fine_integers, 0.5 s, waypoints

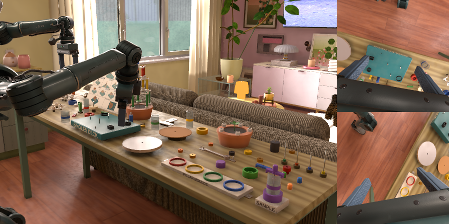R 353 -471 276, 18 35 -92, 69 62 38, 110. L 505 124 335, 0 0 -100, 0 100 0, 110. Base. Camera -311 -1313 562, 69 67 -26, 70 -72 0
35298,-47058,27642,12103,27999,6324,11000,50482,12400,33470,-4,31401,-14,11000,0,0,0

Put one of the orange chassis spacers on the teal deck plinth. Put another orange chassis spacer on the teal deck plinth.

38627,-44128,24288,12532,28589,7302,11000,50506,12405,33434,-8,31404,-13,11000,1,0,0
